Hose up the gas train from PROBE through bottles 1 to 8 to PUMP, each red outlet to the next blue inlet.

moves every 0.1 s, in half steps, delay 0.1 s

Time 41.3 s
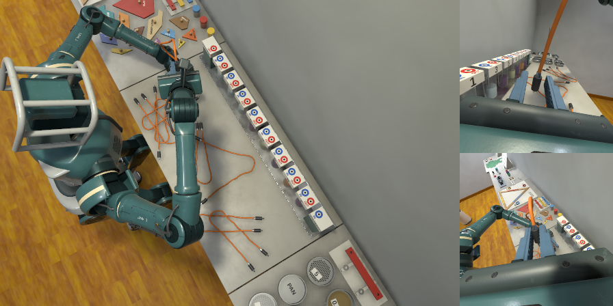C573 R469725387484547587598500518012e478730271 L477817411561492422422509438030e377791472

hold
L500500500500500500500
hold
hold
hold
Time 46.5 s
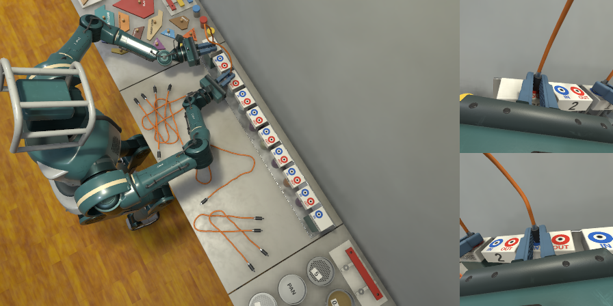C573 R515818433574499568568500426012e484778337 L496821466596500529529500404013e375799469

R500502500 L501504502
R500494500 L500496500
R500492500 L500494500
hold
hold
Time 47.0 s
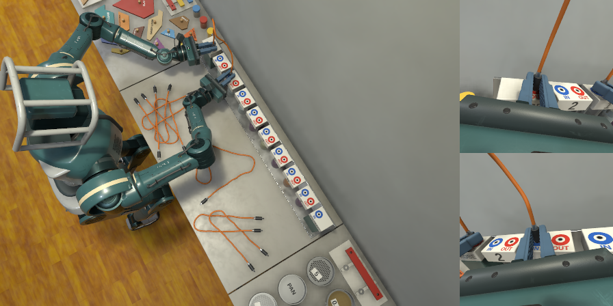C573 R515819434574503568568500426012e485776336 L496821466596504529529500404013e374797470

hold
hold
hold
R499506498 L498508501
R499516498 L498518501
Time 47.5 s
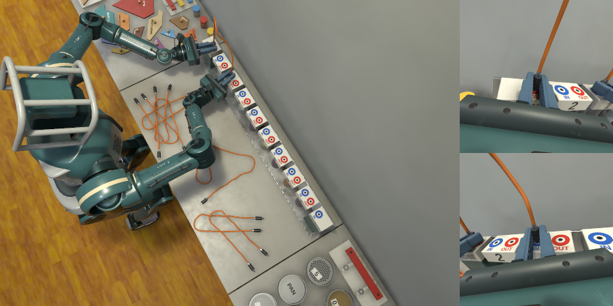C573 R515818434574501568568500426012e485776336 L496821466596503529529500404013e374798470

R499510498 L500510500
R500500500497500502511 L500502500499500503511
R500498500 L500500500
hold
hold
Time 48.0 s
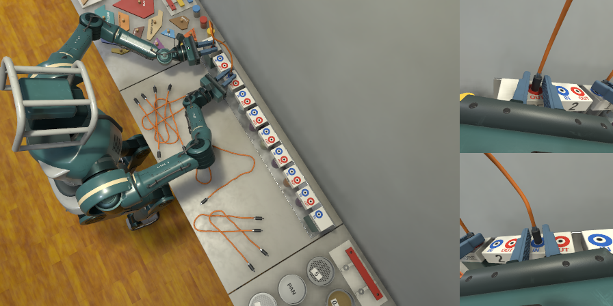C573 R515818434574502568568500426023e485776336 L496820466596503529529500404024e374798470

R499504498 L497502499
R491502489501498502500 L492500498
R482502478499494503500e510484482 L484500496501502502500
R470502466497486507500 L474500492501508502500
R460504454495476510500 L465500488502512503500
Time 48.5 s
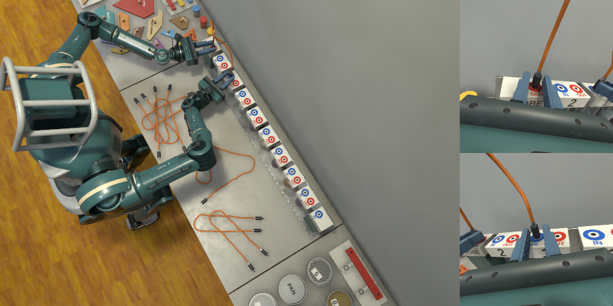C573 R511818429570505572572501430023e488773331 L493820465596504526526501403024e371797471

R456508438490464515500e536478401 L455496487501518506500
R450512429485452518505e535474376 L453492484501524509507
R454514432481446519500e524476373 L457490484499526510500
R462516441477446516500e512486381 L464490487499526510500
R469516449475448513500 L470494490500524512500
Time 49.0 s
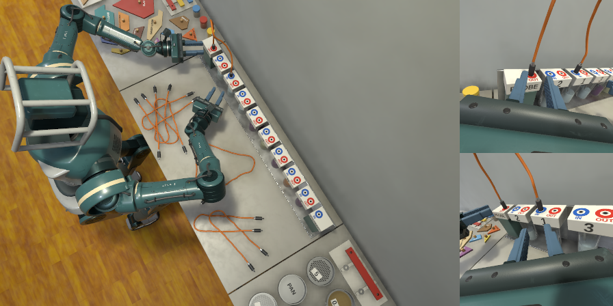C573 R498822410527528592595507470028e495767301 L480818461599513503503502400031e356789473

R472514454477452509500 L476490491502524511500
R477512458477456505500 L479488492502524511500
R481516460476458503500 L481492492502522511500
R482512462477462500500 L482490494501522509500
R478514460479462496500 L482490494502524511500
